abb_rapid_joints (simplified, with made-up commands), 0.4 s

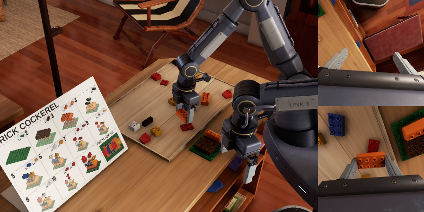R joints 27 23 0 109 -28 41 -17, 384 -393 77, 0 0 -100, -16 99 0, 63. L joints -35 29 -6 87 -15 75 35, 444 40 268, 0 0 -100, 0 100 0, 110. Torso joints 512. Base. Camera 929 653 1084, -30 -71 -64, -92 38 1
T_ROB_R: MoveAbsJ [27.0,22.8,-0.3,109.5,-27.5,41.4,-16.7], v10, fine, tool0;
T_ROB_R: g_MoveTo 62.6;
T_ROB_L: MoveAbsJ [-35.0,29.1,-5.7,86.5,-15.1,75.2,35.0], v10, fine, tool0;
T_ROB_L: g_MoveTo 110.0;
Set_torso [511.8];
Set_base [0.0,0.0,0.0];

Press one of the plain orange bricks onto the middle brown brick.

T_ROB_R: MoveAbsJ [17.0,17.0,2.8,123.6,-33.4,39.3,-12.4], v300, fine, tool0;
T_ROB_R: g_MoveTo 53.1;
